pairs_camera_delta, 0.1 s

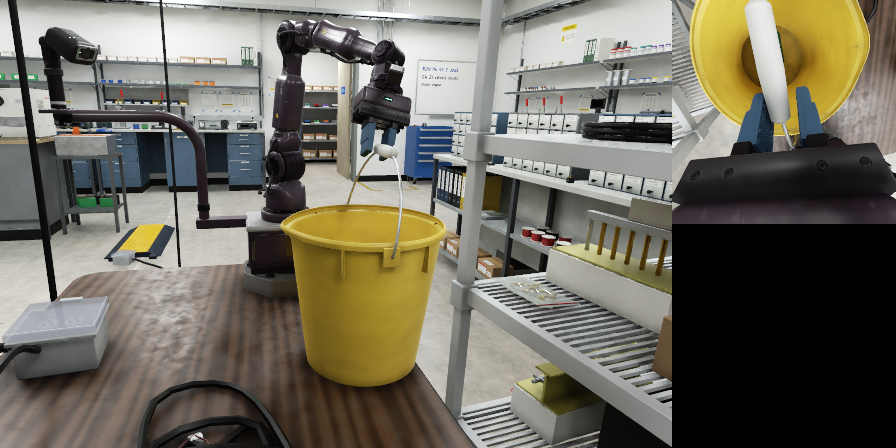R 73 -133 773, -14 98 -17, -95 -18 -26, 26. Camera 451, 2 -97 -25

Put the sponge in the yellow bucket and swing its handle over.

position x=-18 y=+1 z=-4 rotation rx=+2.1 ry=+2.8 rz=-8.6
